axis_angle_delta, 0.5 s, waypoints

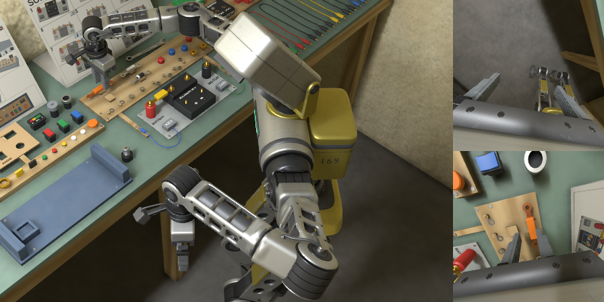R 549 -403 914, -1 1 -100, 70 -71 -1, 31. L 293 312 1115, 0 0 -100, 0 -100 0, 110. Base. Camera 277 1031 2279, -6 -64 -76, -100 5 4

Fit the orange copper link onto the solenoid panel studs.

right position: 0.9 -0.3 -0.3; rotation: -0.57 -0.81 0.13 0.6
left position: 0.0 0.0 0.0
